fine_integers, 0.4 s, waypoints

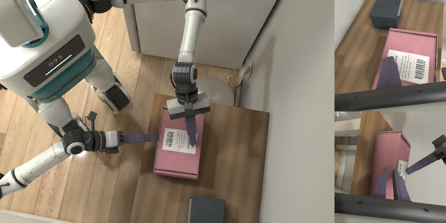R 477 74 82, 49 75 -44, 35 29 89, 14. L 584 173 102, 56 -32 -76, -50 -87 0, 0. Base. Camera 677 -36 1262, -19 18 -97, 67 74 1
47748,7396,8217,8678,23262,15108,1426,58405,17319,10236,26995,-7164,9918,0,0,0,0

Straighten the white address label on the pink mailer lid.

48280,7997,6241,8677,23289,15113,1426,57287,16405,9844,27031,-7155,9832,0,-5,5,3
